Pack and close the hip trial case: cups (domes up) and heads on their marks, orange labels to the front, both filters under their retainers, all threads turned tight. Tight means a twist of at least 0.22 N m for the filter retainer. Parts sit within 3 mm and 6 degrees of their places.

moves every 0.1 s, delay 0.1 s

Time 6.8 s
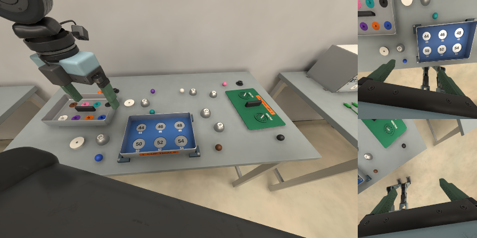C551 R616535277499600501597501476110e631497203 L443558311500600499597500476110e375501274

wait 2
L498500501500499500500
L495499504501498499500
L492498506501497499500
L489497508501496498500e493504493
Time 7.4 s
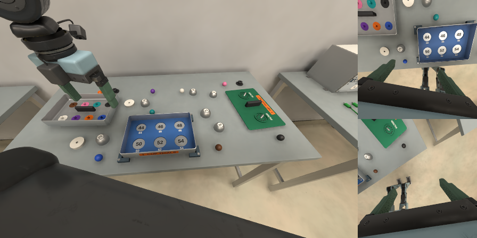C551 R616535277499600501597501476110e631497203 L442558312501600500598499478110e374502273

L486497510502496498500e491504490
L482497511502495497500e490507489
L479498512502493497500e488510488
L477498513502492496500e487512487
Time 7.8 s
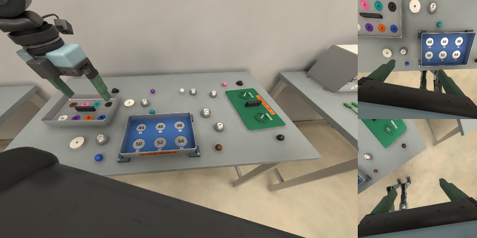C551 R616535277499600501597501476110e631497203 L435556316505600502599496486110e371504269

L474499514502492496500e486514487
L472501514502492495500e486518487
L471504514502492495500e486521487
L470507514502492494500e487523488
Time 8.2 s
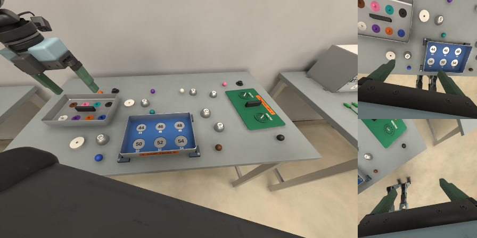C551 R616535277499600500597501476110e631497203 L423557322511599507599489498110e365510264

L471509513501492494500e488525490
L472513513500493493500e489528492
L475517513500494493500e491531495
L478520513499494493500e493532497
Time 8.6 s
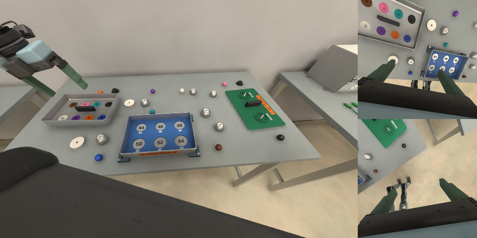C551 R616535277499600501597501476110e631497204 L411561328521597509597478509110e359522259

L482525513499495493500e496535501
L488527514499497494500e499536506
L494529515498499494500e502535510
L499531515497501494500e505534512
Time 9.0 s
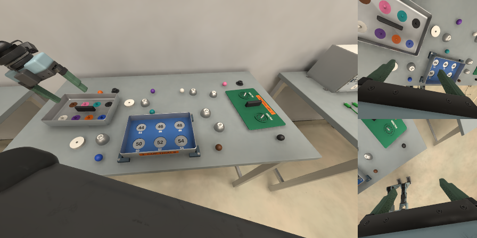C551 R616535277499600501597501476110e631497204 L404572334530595509594469515110e358537260

L507531517497502495500e509531518
L514531518497503496500e512529521
L520528518498505497500e515526524
L524526518498507498500e518522526
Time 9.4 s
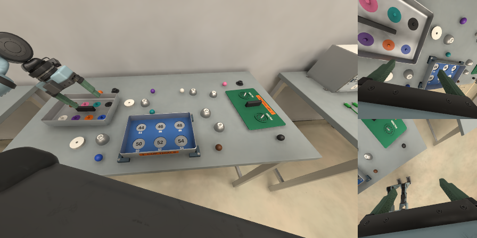C551 R616534277499600500597501476110e631497203 L408585341538592504592462513110e361551267

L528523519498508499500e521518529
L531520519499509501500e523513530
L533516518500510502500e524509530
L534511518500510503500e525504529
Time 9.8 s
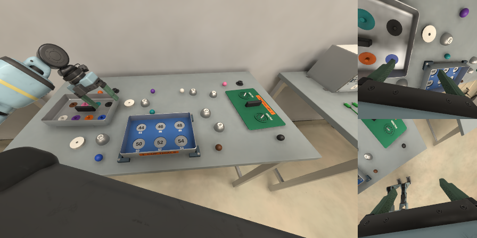C551 R616535277499600500597501476110e631497203 L421595349538592496592462501110e370560280

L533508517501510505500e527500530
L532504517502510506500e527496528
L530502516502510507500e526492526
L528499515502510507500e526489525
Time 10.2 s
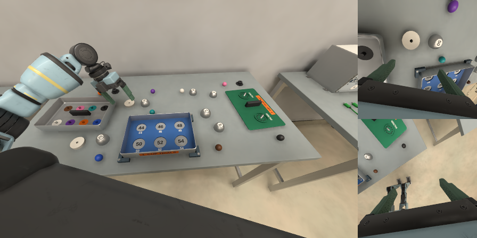C551 R616535277499600500597501476110e631497203 L435599357530595492594469486110e382560293

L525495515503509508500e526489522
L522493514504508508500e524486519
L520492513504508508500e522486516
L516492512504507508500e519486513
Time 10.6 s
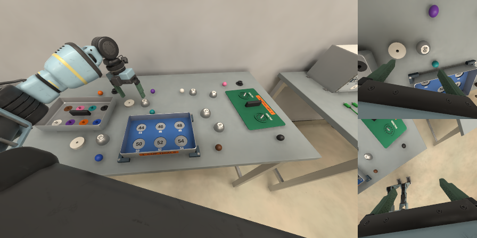C551 R616535277499600501597501476110e631497204 L445597363518598493594481472110e393555303

L513491510504505507500e517485512
L511490509503505507500e515487508
L509491508503504506500e514488508
L507492507503503505500e511489506
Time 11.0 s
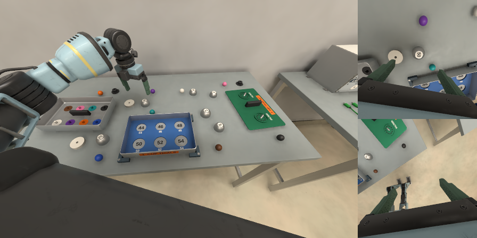C551 R616535277499600501597501476110e631497204 L451593368506600497593493463110e401549308

L505493506503503504500e509492505
L503495504502502503500e506495503
L502497502501501502500e504496502
hold
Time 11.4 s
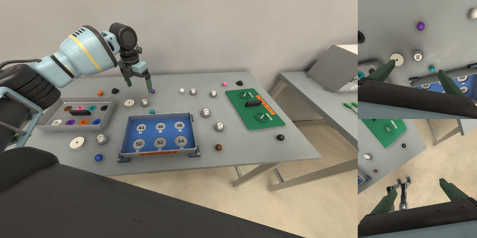C551 R616535277499600500597501476110e631497204 L453590370501600500592500460110e405545310

hold
L500501500
hold
L500500500500500500491
L500506500
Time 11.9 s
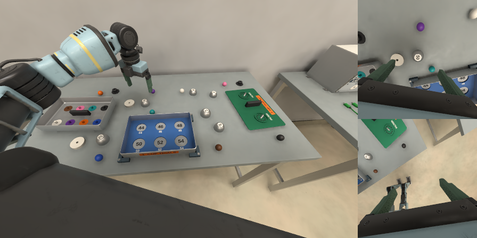C551 R616535277499600500597501476110e631497204 L453590370500600500592500460110e405545310

L500514500500500500477
L500526500
L501537501500500500475
L501542500
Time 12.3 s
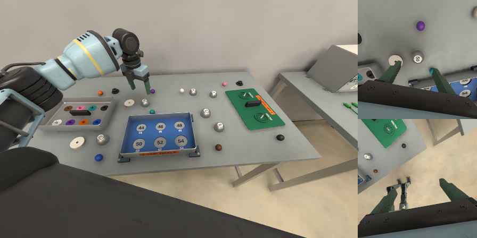C551 R616535277499600501597501476110e631497204 L453596370500600500592500460080e405548310

L501542500
L500532500500500500500
L500522500e502506500
L501511500
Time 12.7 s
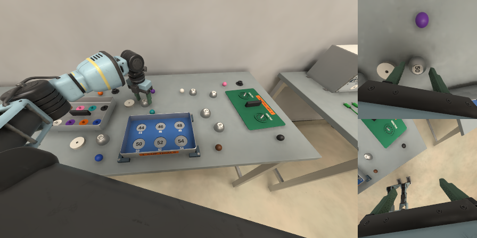C551 R616535277499600501597501476110e631497203 L453613370500600500592500460062e406555309

L501504500
hold
L500500500500500500460
L499499500500500500460
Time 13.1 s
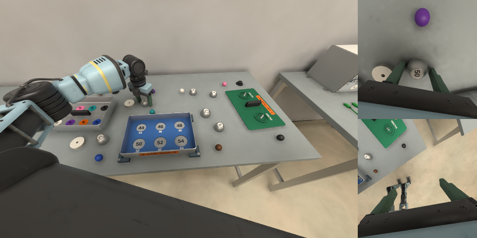C551 R616535277499600501597501476110e631497204 L454616370500600500592500460062e406556309

L500499500500500500460
L500499500500500500490
L500500500500500500490
L500500501500500500490
hold
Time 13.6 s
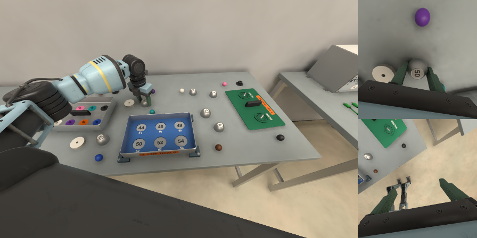C551 R616535277499600501597501476110e631497203 L453616370500600500591500460048e406556309

hold
hold
hold
L500492499
L500483499
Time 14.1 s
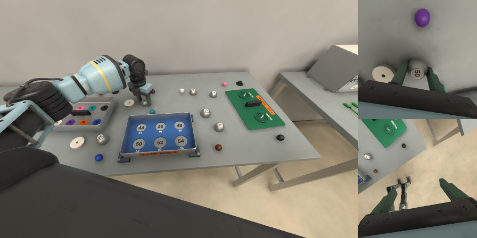C551 R616535277499600500597501476110e631497203 L454616370500600500591500460048e407556309

L500469495
L501460488
L502460474500502500500
L503469459500504500500e475489490
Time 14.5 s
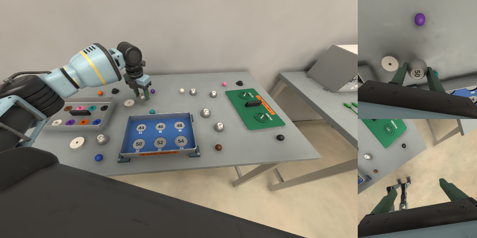C551 R616535277499600500597501476110e631497203 L454602367500600500591500459048e404551309

L503482449499504500500e471493486
L503493443499505500500e473498485
L503499441499505500500e476501485
L504501442499505500500e480501486
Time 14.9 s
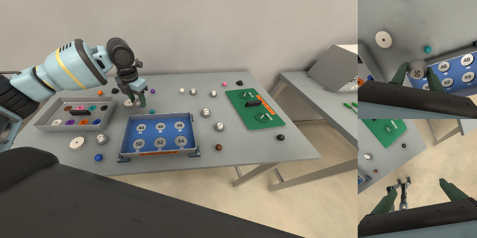C551 R616535277499600501597501476110e631497203 L455594344500600501588500453048e392548303

L504502442499505500500e482501487
L504502443499504500500
L504505446499504500500
L504507452499504500500
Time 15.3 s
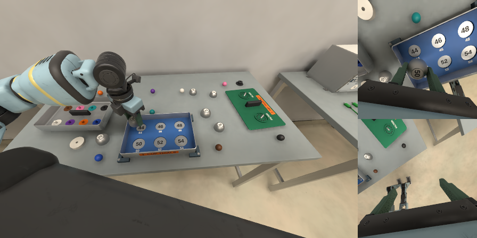C551 R616535277499600500597501476110e631497204 L457595319500600501585501447048e384548298

L503512469
L501514487499501500500
L501510497
hold
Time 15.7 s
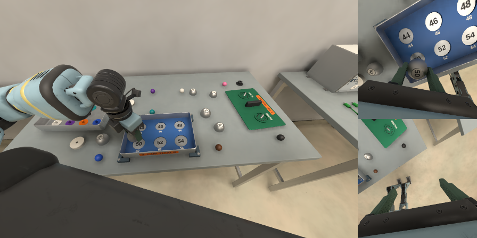C551 R616535277499600501597501476110e631497203 L458599308500600500583500444048e382551296

L500500500
hold
L500501500
L500508500
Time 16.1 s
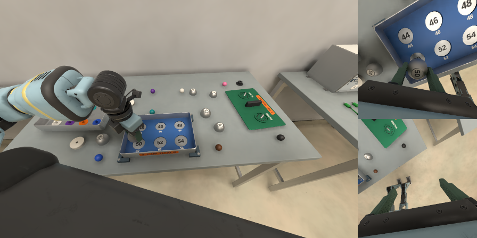C551 R616535277499600501597501476110e631497203 L458600308500600500583500444048e382551296

L500516500
L500525500
L500530500
L500526499e500507498
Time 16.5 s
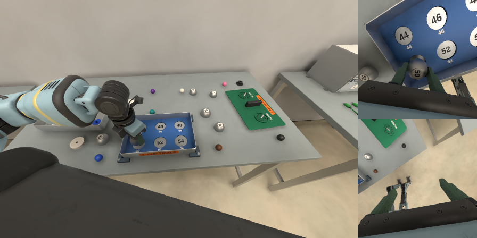C551 R616535277499600501597501476110e631497203 L458608308500600500583500444048e382554295

L500517500500500499500
L499507501
L499502500
hold
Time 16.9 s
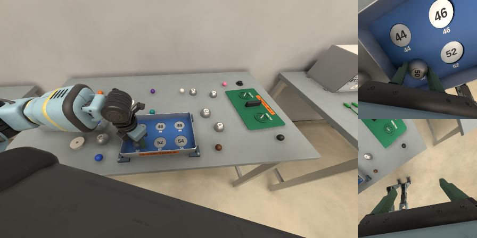C551 R616535277499600501597501476110e630497204 L458614308501600500583499444048e382556294

hold
L500500500
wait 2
L500500500
L500500500500500500510
L500500500500500500509
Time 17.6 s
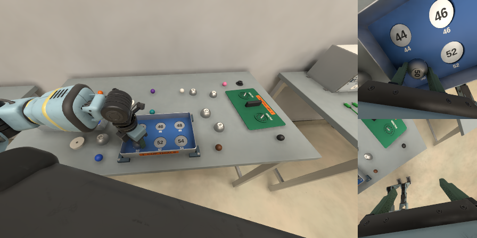C551 R616535277499600501597501476110e631497203 L458614308501600500583499444048e382556294

hold
hold
L500497500
L500490500
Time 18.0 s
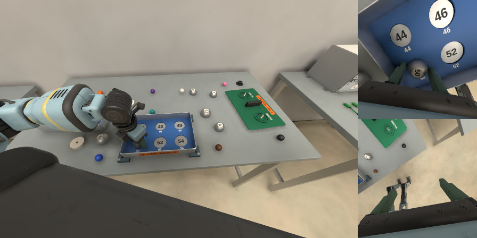C551 R616535277499600501597501476110e631497203 L458614308501600500583499444057e382556294

L503479501
L511465506
L524462513500500500503
L540476523500501500500
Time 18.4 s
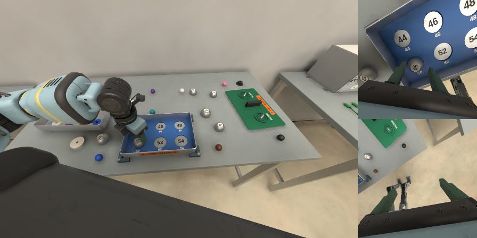C551 R616535277499600501597501476110e631497204 L461602310501600500583499444057e384554296

L552490529e553498532
L556498532500501500500e558498529
L556500532500501500500
L556501531500501500500
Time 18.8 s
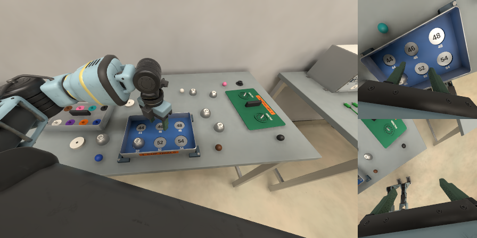C551 R616535277499600500597501476110e631497203 L483598323500600499582499443060e404552309

L556500532501501500503
L556500533501501500500
L555500532501502499500
L553500531
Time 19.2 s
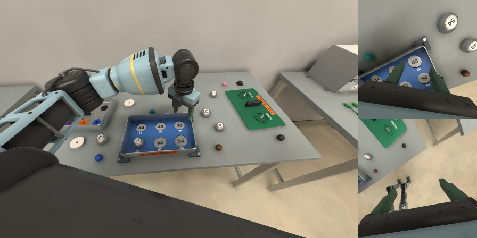C551 R616535277499600500597501476110e631497203 L508598337500600499581499442063e431551316

L550501529501501500503
L543502525
L535503521
L530505519501501499500
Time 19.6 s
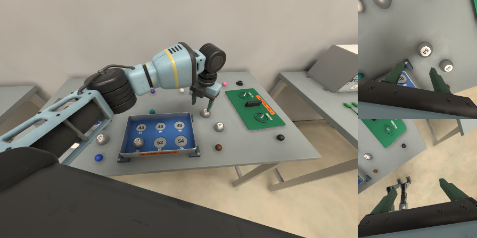C551 R616535277499600500597501476110e630497203 L527598348500600499580499441066e457548314

L521511513
L510515508
L503512504
hold
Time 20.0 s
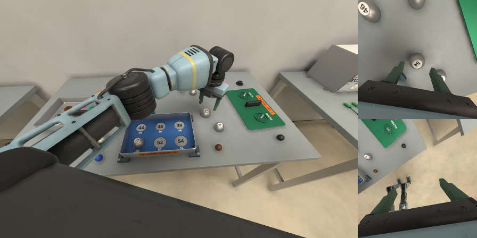C551 R616535277499600501597501476110e630497204 L535602353500600499580499440066e472548308

hold
hold
L499506500
L498513499
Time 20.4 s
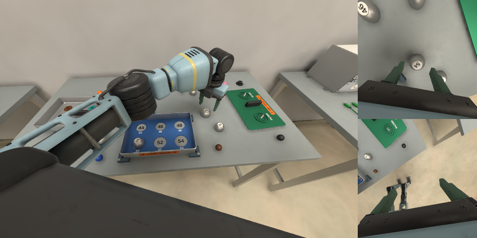C551 R616535277499600501597501476110e631497204 L535604353501600500580499440066e472548308

L498521499
L498526499e499510499
L499523499
L500514500
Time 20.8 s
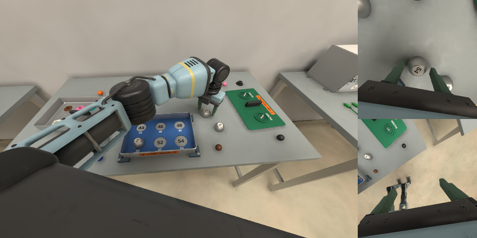C551 R616535277499600501597501476110e631497203 L535613352500600499580499440066e471553308

L500507500
hold
hold
L500500500500500500460
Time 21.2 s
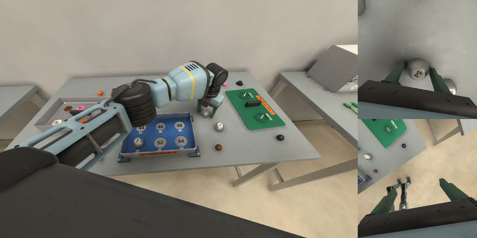C551 R616535277499600500597501476110e631497204 L535616352501600499580499440066e472554308

L500500500500500500460
L500500500500500500460
L500500500500500500490
L500500500500500500490
L500500500500500500490
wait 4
L500492500
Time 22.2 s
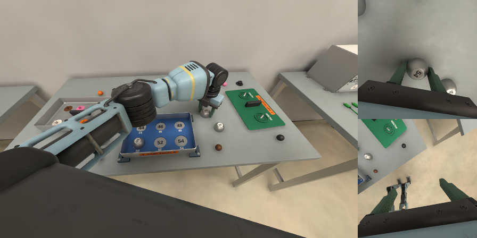C551 R616535277499600501597501476110e631497204 L535616352501600499580499440053e472554308

L500482499
L497468496
L493458491
L486461483
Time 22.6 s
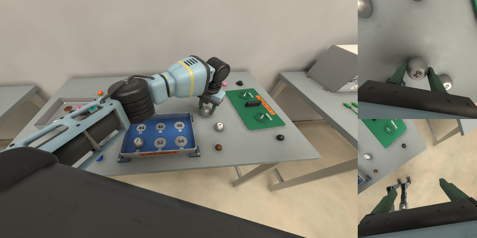C551 R616535277499600500597501476110e631497203 L534609351500600500580499440053e469551309

L480472474500501500500e462491514
L475481469e458495512
L470490462499502500500e455503509
L467497458e456507506
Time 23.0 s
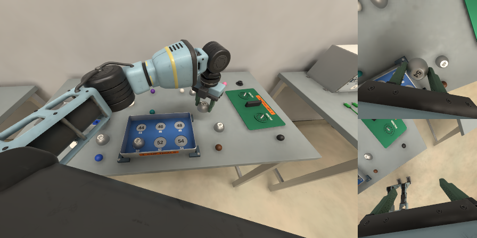C551 R616535277499600500597501476110e631497203 L526595342501600501579500439053e454547315

L465501456499502501500e458508503
L463502454499502501500e460507501
L465504456
L471507464499501500500
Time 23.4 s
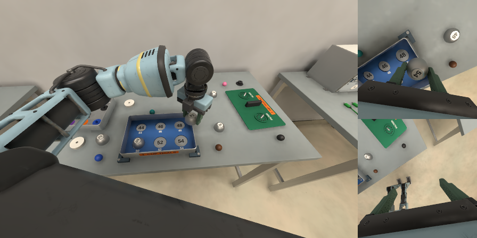C551 R616535277499600500597501476110e631497203 L511594322501600501578500437053e435550316

L483513478
L494514491
L499509497
L500503500
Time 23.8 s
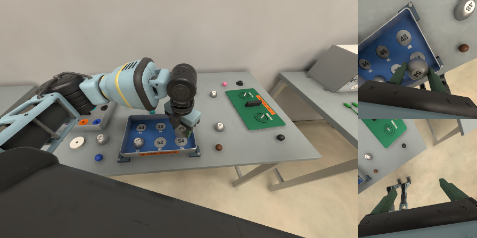C551 R616534277499600501597501476110e631497203 L503598312501600500577499436053e426553315

hold
hold
L501508500
L501518500
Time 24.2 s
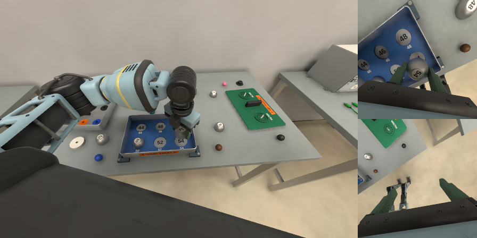C551 R616534277499600501597501476110e631497203 L503599312501600500577499436053e426554315

L500527501
L499531501500501500500
L499527500
L500517500500500500500
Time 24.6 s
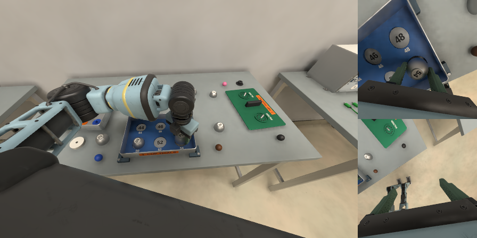C551 R616534277499600500597501476110e631497203 L503611312500600499576499435053e426559314

L500508500
hold
hold
L500500500
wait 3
L500500500500500500510
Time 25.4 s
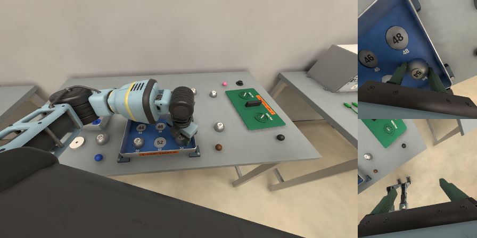C551 R616534277499600501597501476110e631497203 L503614312500600499577499436053e426562313

L500500500500500500508
hold
hold
hold
L500494500
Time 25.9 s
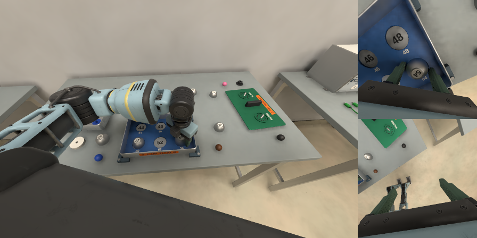C551 R616534277499600501597501476110e631497203 L503614312500600499577499436061e426562313

L500486500
L493472500
L484460500
L466467500500499500500
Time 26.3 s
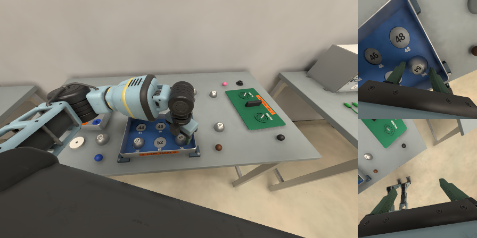C551 R616535277499600500597501476110e630497203 L502607312500600499577499436061e424559314

L449484500500498500500
L439496501499498500500e441493482
L438500501499498501503
L438500501
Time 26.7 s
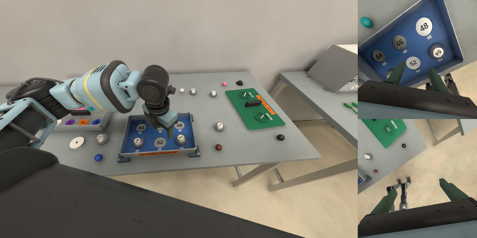C551 R616535277499600501597501476110e631497203 L482598312501600499578499437061e405554309

L438500500500498500500
L437500500500498500500
L437500500500498500500
L438500501
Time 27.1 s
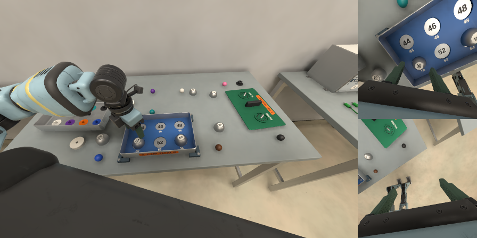C551 R616535277499600501597501476110e631497203 L455598312501600500580499440064e380551293

L438500501500498501500
L440502501
L446504501500498500500
L462509500
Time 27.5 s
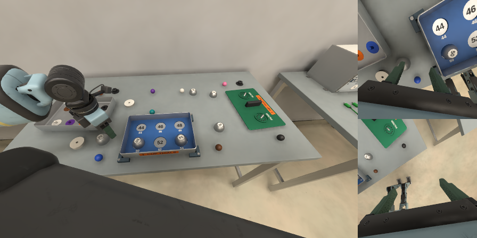C551 R616535277499600501597501476110e631497203 L428599312500600499581499441064e363545272

L482514500
L495512501
hold
hold
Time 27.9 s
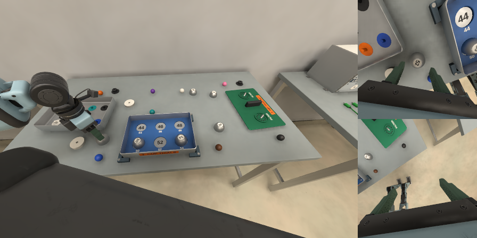C551 R616535277499600501597501476110e631497203 L418603312501600499582499442064e359542263

hold
L500505500
L501513501
L501521501
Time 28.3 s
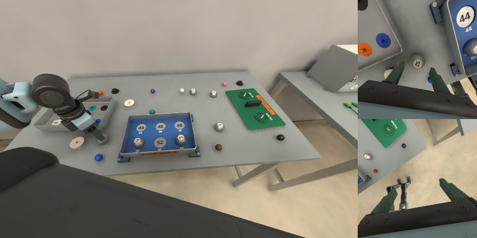C551 R616535277499600501597501476110e631497203 L418605313501600500582499443064e359542263

L501525501499500501500
L500521501
L500514501
hold
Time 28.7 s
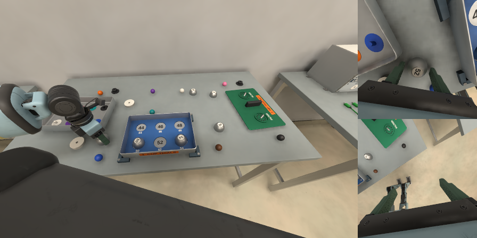C551 R616535277499600500597501476110e631497203 L418614313500600499582499443064e360545265

L500501500
hold
L500500500501500500460
L500500500500500500460
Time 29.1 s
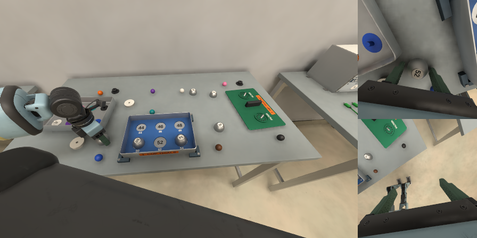C551 R616535277499600501597501476110e631497203 L418615313500600499582500443061e360545265

L500500500500500500460
L500500500500500500490
L500500500500500500490
L500500500500500500490
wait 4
L500493500
